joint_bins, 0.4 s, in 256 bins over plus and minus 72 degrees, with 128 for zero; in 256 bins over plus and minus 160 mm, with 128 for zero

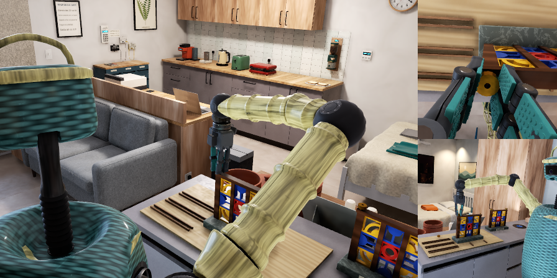R joints 134 37 50 97 124 79 93, 756 -204 258, -1 0 -100, -75 -66 1, 21. Torso joints 690. Base. Camera -429 -320 821, 93 12 -36, 15 -99 4

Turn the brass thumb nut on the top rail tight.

134 123 118 128 136 122 191 0 128 128 128 128
